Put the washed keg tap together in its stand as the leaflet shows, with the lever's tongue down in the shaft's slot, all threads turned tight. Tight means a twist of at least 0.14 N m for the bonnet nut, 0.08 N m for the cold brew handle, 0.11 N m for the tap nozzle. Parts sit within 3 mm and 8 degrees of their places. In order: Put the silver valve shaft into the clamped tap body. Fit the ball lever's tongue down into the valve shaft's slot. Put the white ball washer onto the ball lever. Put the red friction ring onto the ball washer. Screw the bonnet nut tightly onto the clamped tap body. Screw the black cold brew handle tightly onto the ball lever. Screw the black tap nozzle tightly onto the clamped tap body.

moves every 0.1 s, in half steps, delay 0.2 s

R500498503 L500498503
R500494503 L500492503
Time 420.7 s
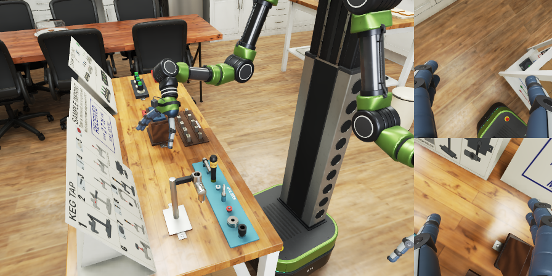C535 R450652481457582462421487560126t500425646i512574647m488574647e531621559 L627666355472588462410490542126t500575645i512426647m488426647e626621449

R500480503e498482499 L500478503e500482500
R500460503e498464499 L500458503e500464500
R500440503e498448499 L502440501e501448498
R503432503e498442499 L502432501e501442498
R503434503e498442499 L502434501e501442498
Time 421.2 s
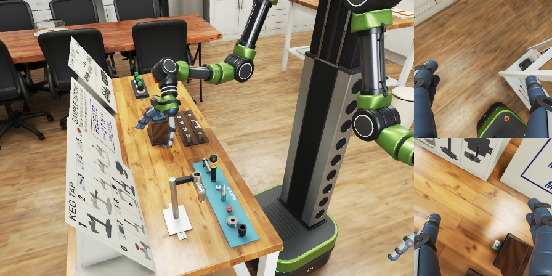C535 R450648481457582462421487560126t500425646i512574647m488574647e531617559 L627662355472588462410490542126t500575645i512426647m488426647e625617449

R503444503e500442500 L500444503e500442500
R500462503e502450501 L500462503e500450500
R500480503
hold
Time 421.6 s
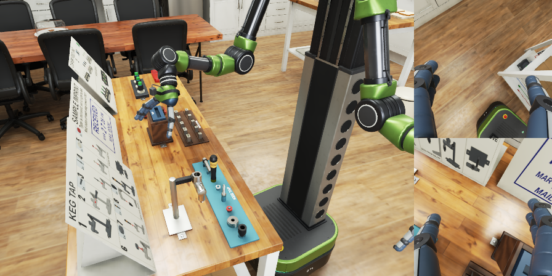C535 R450639481457582462421487560126t500425646i512574647m488574647e531608559 L627653355472588462410490542126t500575645i512426647m488426647e626609449

hold
hold
R518500516t500501500i500499500m500499500 L481492510497504500500t500498500i500502500m500502500
R539502531t500510500i500490500m500490500 L458490522492506501500t500490500i500510500m500510500
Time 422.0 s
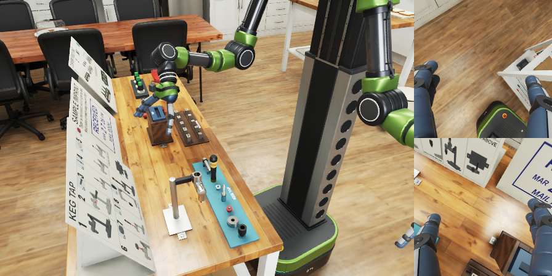C535 R450637481457582462421487560126t500425646i512574647m488574647e531606559 L627652355472588462410490542126t500575645i512426647m488426647e625607449

R570504557503500500500t500512500i500488500m500488500 L423484537489512501500t500488500i500512500m500512500
R588502573503498503500t500511499i500489499m500489499 L399480553483516501500t500489500i500511500m500511500
R584492572503488518500t500510499i500490499m500490499 L383474566483520501500t500489500i500511500m500511500
R561482558502476538500t500511500i500489500m500489500 L378470575482522503500t500489500i500511500m500511500
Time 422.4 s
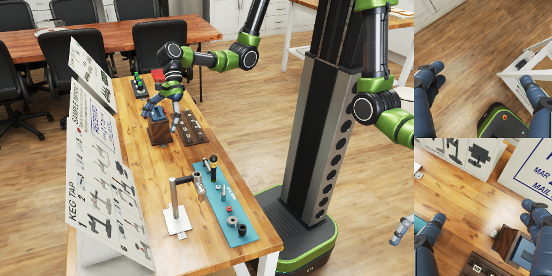C535 R458638487457582463421486560108t500437646i512562647m488562647e539609564 L618650359470586459412492547108t500563646i512438647m488438647e621609455

R525472529502466557500t500512500i500488500m500488500 L379466580482522503500t500489500i500511500m500511500
R493466505501458567500t500512500i500488500m500488500 L382464583483524504500t500489500i500511500m500511500
R475462486503454571500t500512500i500488500m500488500 L383464584483526504500t500489500i500511500m500511500
R470460477504452572500t500512500i500488500m500488500 L383468584485530505500t500489500i500511500m500511500
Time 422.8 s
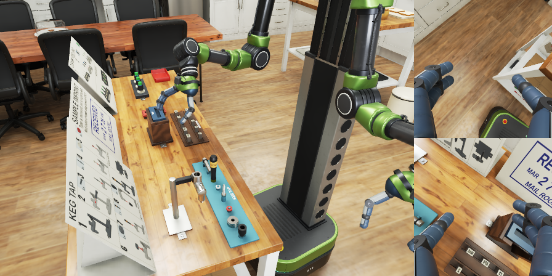C535 R464634493444570456419466548081t500450645i512548647m488548647e551612571 L599645371464582455418496557082t500550646i512451647m488451647e615612469

R474460475507452572500t500512500i500488500m500488500 L382478583488534505500t500489500i500511500m500511500
R481460476509452573500t500512500i500488500m500488500 L380488582489538507500t500489500i500512500m500512500
R488460477511452573500t500512500i500488500m500488500 L380496582492542506500t500488500i500512500m500512500
R494462476514450573500t500512500i500488500m500488500 L382502583493544505500t500488500i500512500m500512500
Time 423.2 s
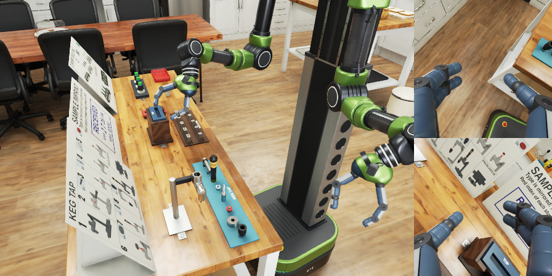C535 R459628489435549442428435527053t500464646i512535647m488535647e553612572 L580641383455578455429499570056t500537646i512464647m488464647e612613480

R500464476518450571500t500503500i500498500m500498500 L385504588493546505500t500487500i500513500m500513500
R507468477520450569500t500510497i500493498m500493498 L387506593493546505500t500494498i500505499m500505499
R511474478522450569500t500502500i500498500m500498500 L393504598495546506500t500497500i500503500m500503500
R517478480524450568500t500509498i500493499m500493499 L397502602495546509500t500495499i500504499m500504499
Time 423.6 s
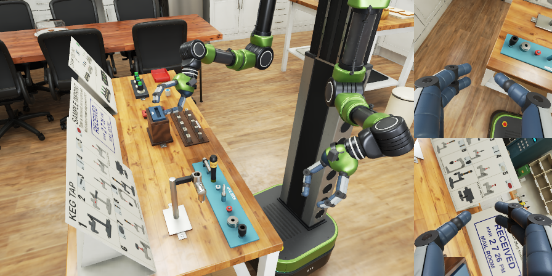C535 R459622484437530428454411504035t500474645i512526646m488526646e554613573 L562642396444575464447501585029t500523646i512477647m488477647e613613486

R520484483528448566500t500500501i500499501m500499501 L399494603493542515500t500488497i500509498m500510498
R524488484531450566500t500504499i500497499m500497499 L399484603492538522500t500498500i500502500m500502500
R525494487532450564500t500510497i500492498m500492498 L399472600491530529500t500502501
R528498489535450564500t500501500i500498500m500498500 L404462594491524535500
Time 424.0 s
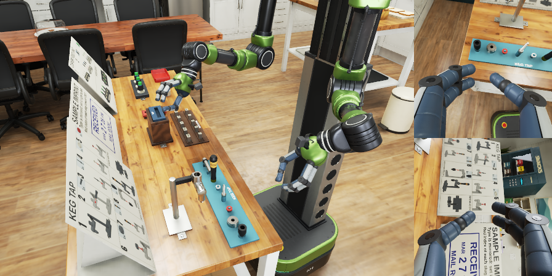C535 R461619481450520416490402483025t500479644i512522646m488522646e555613574 L546642412433570475467502594016t500516644i512483646m488483646e616612490

R526504494536450562500t500504499i500496499m500496499 L417460582494516534500
R528508498539450562500t500493503i500504502m500504502 L437462564497512531500
R527514502540450561500t500494502 L459472541
R526518504541452559500 L480484523500504513500
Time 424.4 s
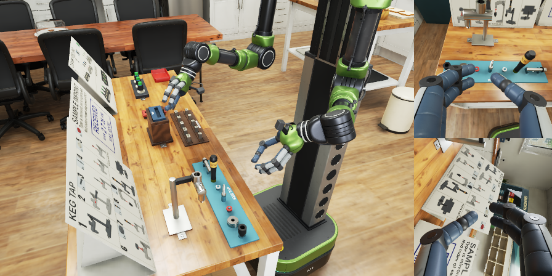C535 R465619479466523409528410467017t500484644i512517645m488517645e556613574 L532636425420557481477501597023t500520645i512480646m488480646e620611495

R525522508544452559500
R523526510544454559500
R525528511547454559500
R526532512548454557500
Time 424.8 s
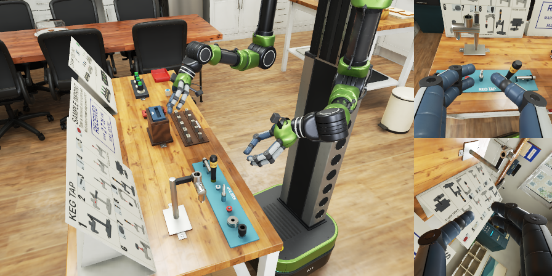C535 R470623480481536409563433461026t500478645i512521647m488521647e557613575 L529634428417553482479500598023t500521646i512480646m488480646e621611496

R529534512551452554500
R531536513552452553500
R532536515552452553500
R532536515552454553500
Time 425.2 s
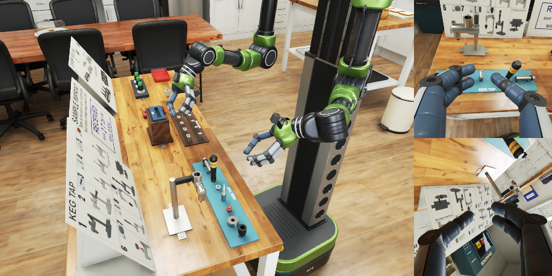C535 R474629482490555417588466466026t500478645i512521647m488521647e559613576 L529634428417553482479500598023t500521646i512480646m488480646e621611496

R530532518554454551500
R527530518554454551500
R521524521554454551500
R517522523554456551500
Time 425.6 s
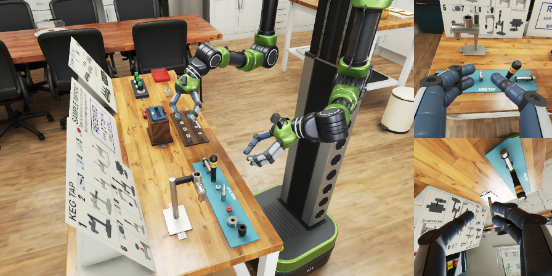C535 R478634484491574434599499485026t500478645i512521647m488521647e561613578 L529634428417553482479500598023t500521646i512480646m488480646e621611496

R513516525555456552500
R509510526555458552500
R505504525557458554500
R502500525555460552500
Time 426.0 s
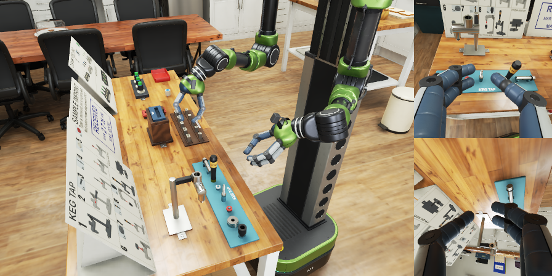C535 R480638488482587455596526512026t500478645i512521647m488521647e562613579 L529634428417553482479500598023t500521646i512480646m488480646e621611496

R500496521548466546500
R498492517537472537500
R499492510525482524500
hold
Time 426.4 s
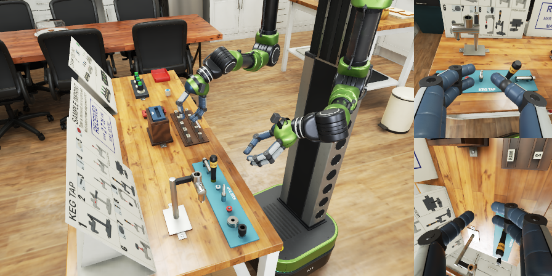C535 R480638492466590474582542539026t500478645i512521647m488521647e563613581 L529634428417553482479500598023t500521646i512480646m488480646e621611496

hold
hold
hold
hold
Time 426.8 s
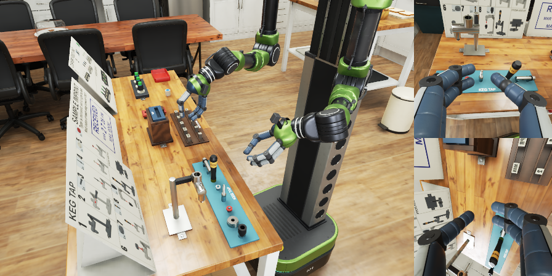C535 R480637492462590478578544545026t500478645i512521647m488521647e564613581 L529634428417553482479500598023t500521646i512480646m488480646e621611496

hold
hold
R505498504 L503498503
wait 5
B500506497
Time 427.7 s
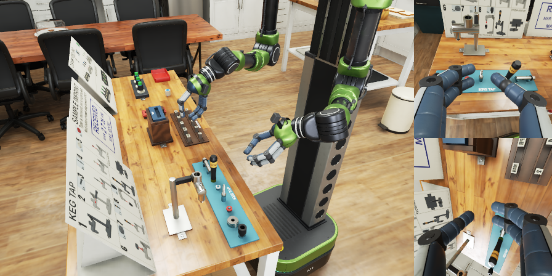C535 R480637493462590478578544545026t500478645i512521647m488521647e564613582 L529634428417553482479500598023t500521646i512480646m488480646e621611496

B501517491
L503498500 B501531484
B502542479
B503552474
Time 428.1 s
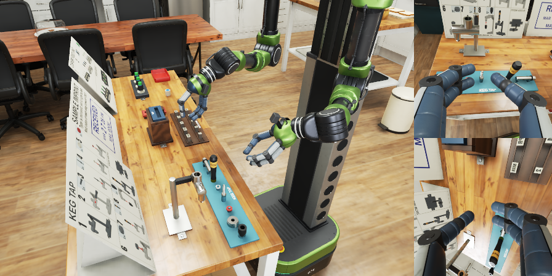C535 R481637491462590478579544543026t500478645i512521647m488521647e567613577 L528633426417553484481501598023t500521646i512480646m488480646e623611490

B504558471
B503562468
B503562468
B504560469
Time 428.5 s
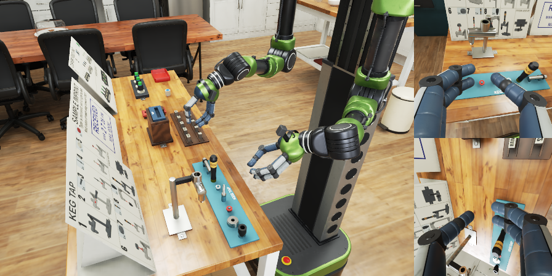C535 R488637478460590482582544537026t500478645i512521647m488521647e580613559 L530634409416553491489500599023t500521646i512480646m488480646e628611467

B504555472
B503548475
B502539480
B501527486
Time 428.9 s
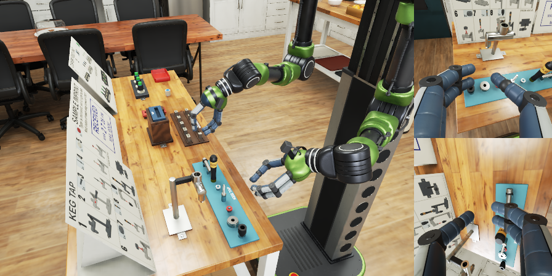C535 R492637467459590486585544530026t500478645i512521647m488521647e591613539 L528634394415553498498500600023t500521646i512480646m488480646e631611444

B500514493
hold
hold
hold
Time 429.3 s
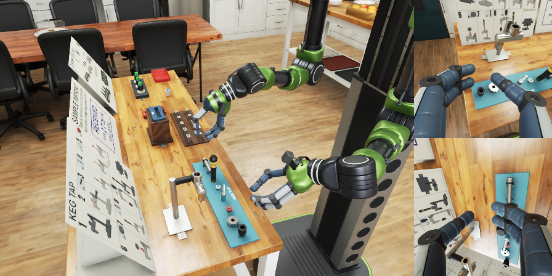C535 R494637463458590487586544527026t500478645i512521647m488521647e595613533 L528634389415553500500500600023t500521646i512480646m488480646e633611437

hold
hold
hold
hold
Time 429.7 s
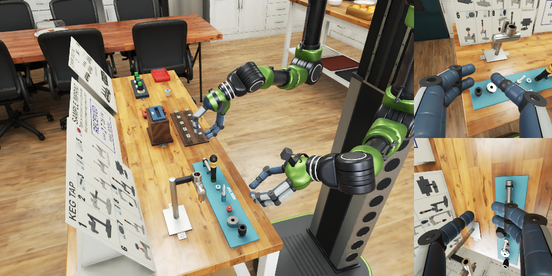C535 R493637464458590486586544527026t500478645i512521647m488521647e594613533 L527634391415553500500500600023t500521646i512480646m488480646e632611437

hold
hold
hold
hold
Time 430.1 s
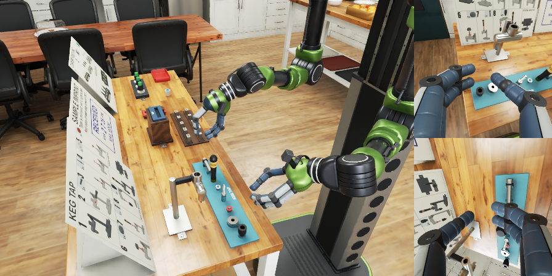C535 R494637463458590486586544527026t500478645i512521647m488521647e594613533 L528634390415553500500500600023t500521646i512480646m488480646e632611437

hold
R504504502
R511530508
R519564515
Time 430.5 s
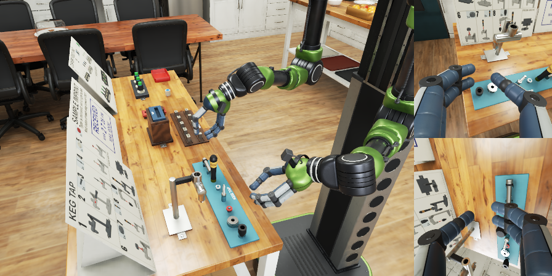C535 R494637463458590486586544527026t500478645i512521647m488521647e594613533 L528634390415553500500500600023t500521646i512480646m488480646e632611437

R527590521501498498500
R529602522
R531606523501498498500
R530602521
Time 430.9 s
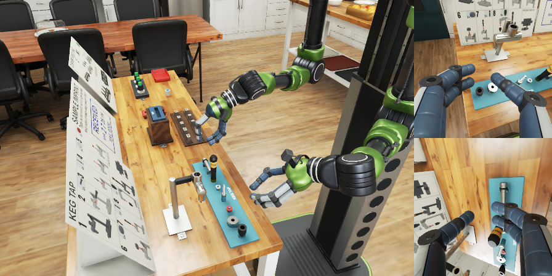C535 R497649466459590487586543528026t500478645i512521647m488521647e598612536 L528634390415553500500500600023t500521646i512480646m488480646e632611437

R525576516
R515544510
hold
hold
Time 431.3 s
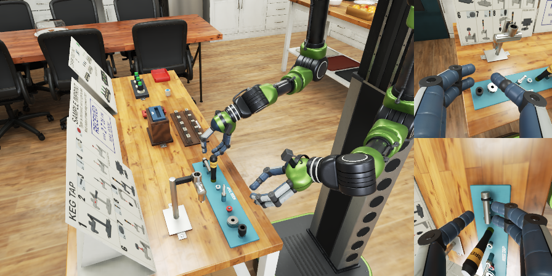C535 R500662468459590487586543528026t500478645i512521647m488521647e601612539 L528634390415553500500500600023t500521646i512480646m488480646e632611437

hold
hold
R492520498501500498500
R485538494
R479550493
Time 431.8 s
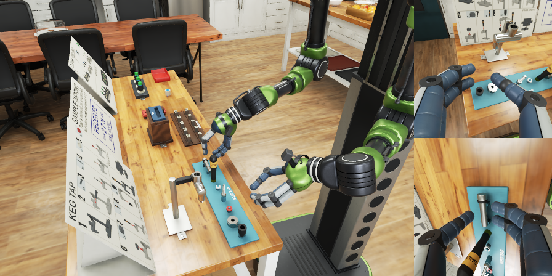C535 R500663469459590487586543529026t500478645i512521647m488521647e601612539 L528634390415553500500500600023t500521646i512480646m488480646e632611437

R479548493t500504500i500495500m500495500
R485536494t500505500
R490524497i500494500m500494500
Rt500505500i500494500m500494500
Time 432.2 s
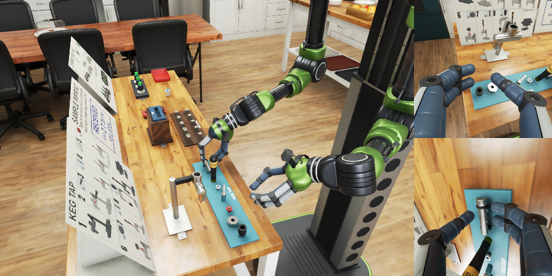C535 R497670468460591487586542529022t500480645i512519647m488519647e598612536 L528634390415553500500500600023t500521646i512480646m488480646e632611437

Rt500505500i500494500m500494500
Rt500505500i500499500m500495500
Rt500502499i500497499m500498499
Rt500505497i500495497m500497497
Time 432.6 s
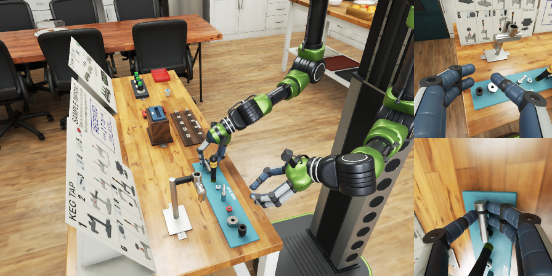C535 R496672467460591487586542529012t500484646i512514647m488513647e598613535 L528634390415553500500500600023t500521646i512480646m488480646e632611437

Rt500508496i500492497m500495497
R502492501
R502482501
R501464498499500502500
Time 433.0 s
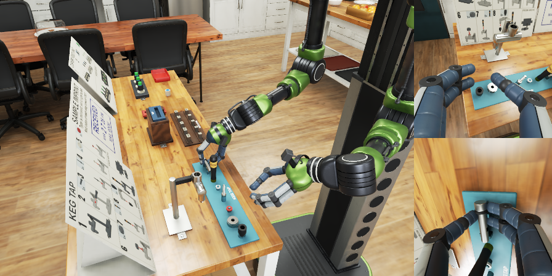C535 R496672467460591487586542529011t500485645i512514647m488512646e597613535 L528634390415553500500500600023t500521646i512480646m488480646e632611437

R497448494497500505500
R487428482494500515500
R477414467491500525500
R468404453488500535500
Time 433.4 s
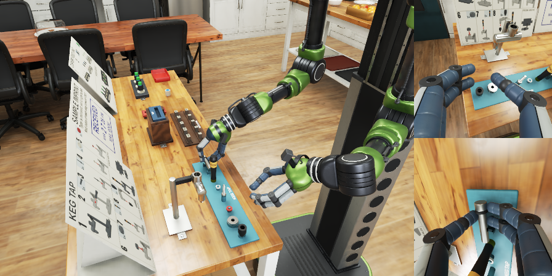C535 R496667467459590486586543528011t500485645i512514647m488512646e598612536 L528634390415553500500500600023t500521646i512480646m488480646e632611437

R462400443487500541500
R463404437485500544500
R465412429485500544500
R472430417484500546500
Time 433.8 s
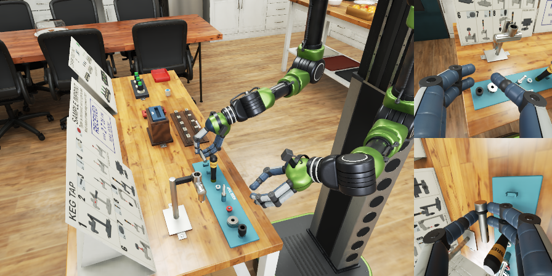C535 R490653460444581482577559525011t500485645i512514647m488512646e596613535 L528634390415553500500500600023t500521646i512480646m488480646e632611437

R478448406484500546500
R486468395485500544500
R492482392484500542500
R498492402487498536500
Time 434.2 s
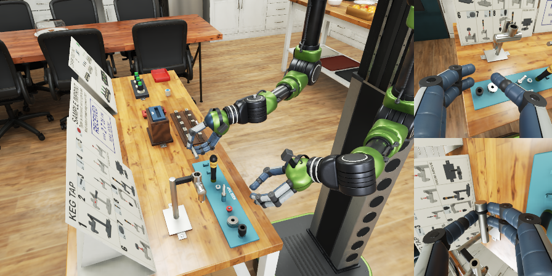C535 R485642447427564477561577520011t500485645i512514647m488512646e590613529 L528634390415553500500500600023t500521646i512480646m488480646e632611437

R504498420489498528500
R508502443492498519500
R508502464493498512500
hold
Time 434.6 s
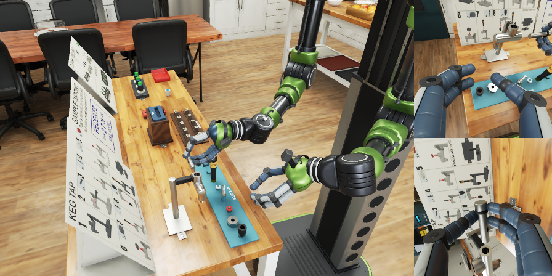C535 R484641432416548474546588515011t500485645i512514647m488512646e585612520 L528634390415553500500500600023t500521646i512480646m488480646e632611437

R504500493
hold
hold
hold
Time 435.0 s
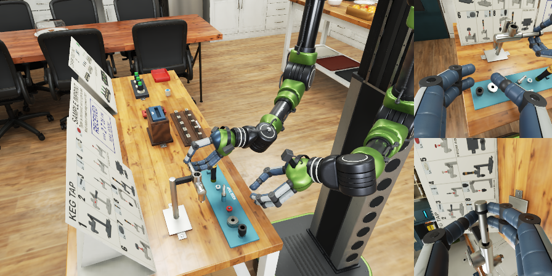C535 R484641429415544472542590513011t500485645i512514647m488512646e584612518 L528634390415553500500500600023t500521646i512480646m488480646e632611437

hold
R504498500500506500500
R507498499500512500500
R506498497
R507500495499508502500i500491497
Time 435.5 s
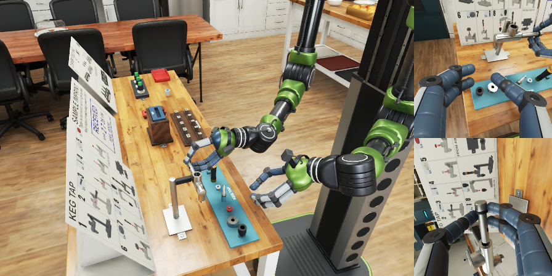C535 R485641429414544474542590513011t500485645i512514647m488512646e583612517 L528634390415553500500500600023t500521646i512480646m488480646e632611437

R506500492
R507500490
R507498488498500504500
R507498488
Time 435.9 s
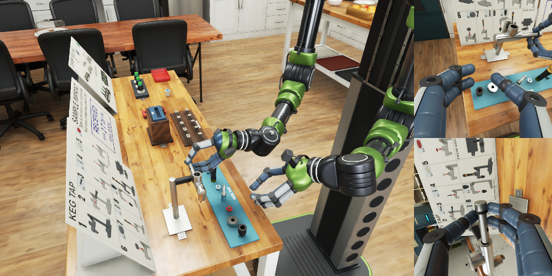C535 R485641427413544477542590511011t500485645i512514647m488512646e583611515 L528634390415553500500500600023t500521646i512480646m488480646e632611437

R509498484498500504500
R509498484500500504500
R507498483
R507500483500500504500
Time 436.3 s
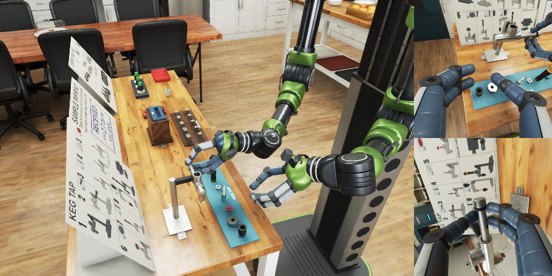C535 R486641425412542477541591510009t500486645i512512646m488512646e582611513 L528634390415553500500500600023t500521646i512480646m488480646e632611437

R508500486498500504500t500503499i500499499m500496499
R507500488498500504500i500499500
R506500489t500494503i500505503m500504502
Rt500496502i500503502m500503501
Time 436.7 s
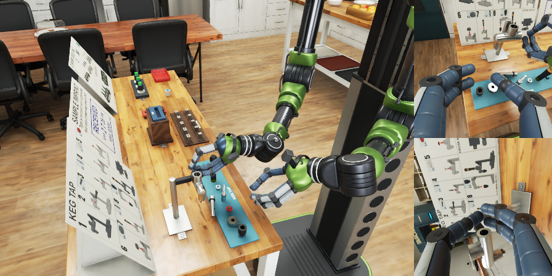C535 R487641422411540476539592510000t500493642i512506644m488506644e581611511 L528634390415553500500500600023t500521646i512480646m488480646e632611437

Rt500497503i500503502m500503502
R502498501t500500501i500499500m500499500
Rt500504499i500497499m500497499
Rt500499500i500500501m500501500
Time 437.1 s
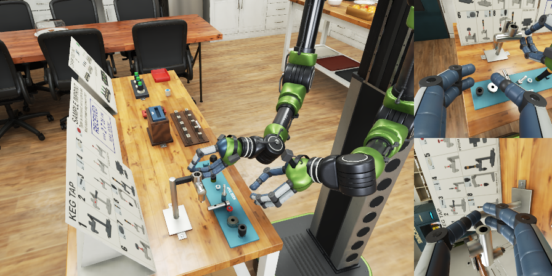C535 R487641421411539476538592510003t500489645i512509646m488509646e581610510 L528634390415553500500500600023t500521646i512480646m488480646e632611437

Rt500502499i500499500m500499500
R504498505500502496500t500499500i500502500m500502500
R506498506502504488500t500495501i500506500m500506501
R510496510502510476500t500490501i500511500m500510501
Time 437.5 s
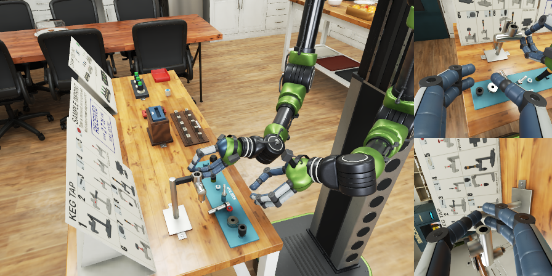C535 R487641422411540476539592510001t500490644i512508646m488509646e581610510 L528634390415553500500500600023t500521646i512480646m488480646e632611437

R513494514505514466500t500490501i500511501m500510501
R517494516505516457500
R518494517506518451500
R518494517506518451500
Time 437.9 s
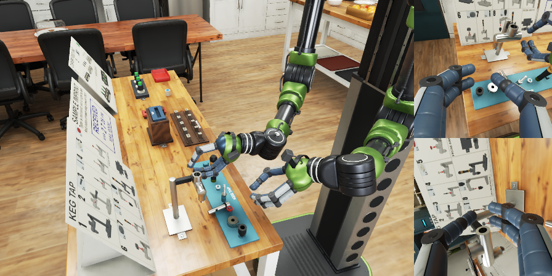C535 R489641423417553483552585508021t500480645i512518647m488519647e582611511 L528634390415553500500500600023t500521646i512480646m488480646e632611437

R518494517506520451500
R517496514505520453500
R518496509502522454500
R517498507500524457500
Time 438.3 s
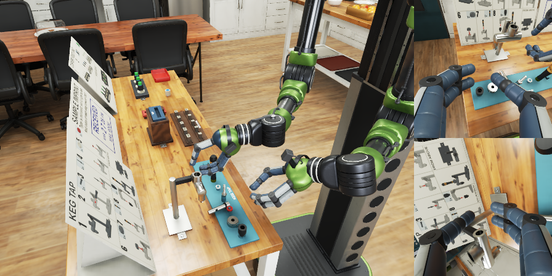C535 R491641426432573492573568504024t500479646i512520647m488520647e581610509 L528634390415553500500500600023t500521646i512480646m488480646e632611437

R517498502497528460500
R518498501496530461500
R517500498494534465500
R516500495495536468500
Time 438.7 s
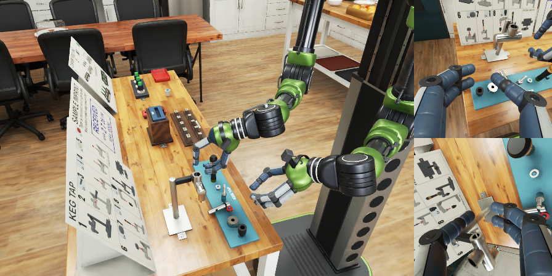C535 R494641427449586499586551492024t500479646i512520647m488520647e577608502 L528634390415553500500500600023t500521646i512480646m488480646e632611437

R515500492493538471500
R516502488492540473500
R515502485489542474500
R514504483488544475500
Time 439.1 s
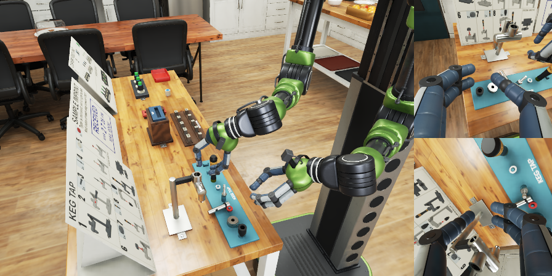C535 R497642425464593504589536473024t500479646i512520647m488520647e573604495 L528634390415553500500500600023t500521646i512480646m488480646e632611437

R514504483489546478500
R515504481488548480500
R513504480488548480500
R513504480487550482500
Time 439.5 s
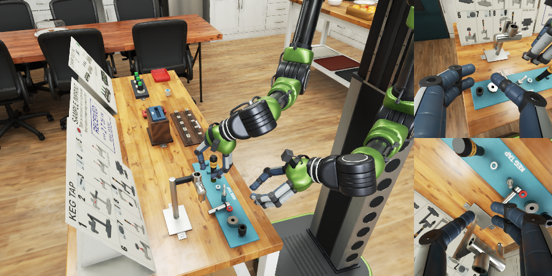C535 R499643422477597505584523450024t500479646i512520647m488520647e568599487 L528634390415553500500500600023t500521646i512480646m488480646e632611437

R513504480487550482500
R515504481487548482500
R515504481488548480500
R515504481488548480500
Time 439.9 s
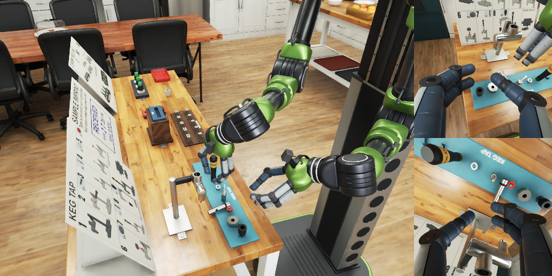C535 R501644419487599503570511429024t500479646i512520647m488520647e563594480 L528634390415553500500500600023t500521646i512480646m488480646e632611437

R513504480488548480500
R512502482489544483500
R510502485491536486500
R508500493494524490500
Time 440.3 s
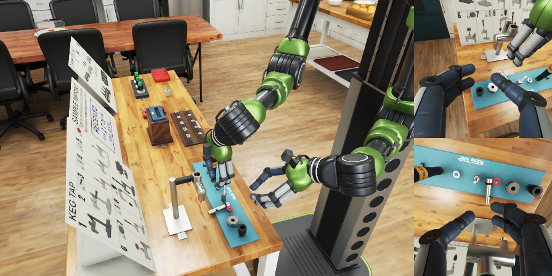C535 R503645415498600499550500413024t500479646i512520647m488520647e558588475 L528634390415553500500500600023t500521646i512480646m488480646e632611437

hold
hold
hold
R502498501500502500500
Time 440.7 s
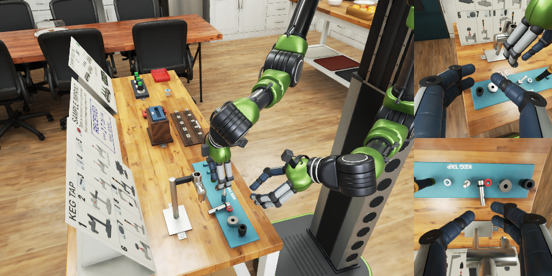C535 R504646414502600496541496409024t500479646i512520647m488520647e556586474 L528634390415553500500500600023t500521646i512480646m488480646e632611437

hold
hold
hold
hold
